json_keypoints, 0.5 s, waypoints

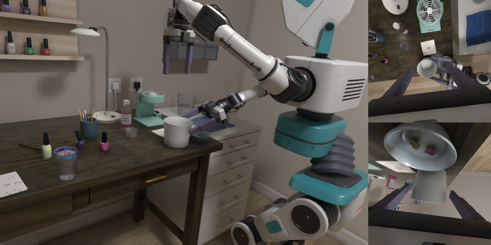R 411 329 78, 22 89 -41, -97 24 0, 128. L 491 334 294, 0 0 -100, 0 -100 0, 102. Camera -372 1031 438, 71 -63 -31, -64 -76 10
{"right": {"points": [385.3, 222.0, 126.2, 482.9, 311.2, 77.7, 339.5, 346.0, 77.6]}, "left": {"points": [490.9, 334.3, 414.1, 490.9, 272.9, 294.2, 490.9, 395.3, 294.0]}}

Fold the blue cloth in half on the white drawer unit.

{"right": {"points": [373.7, 124.9, 170.1, 479.9, 189.5, 103.7, 351.9, 258.2, 130.2]}, "left": {"points": [490.9, 334.5, 413.9, 490.9, 308.4, 293.9, 490.9, 360.5, 293.9]}}
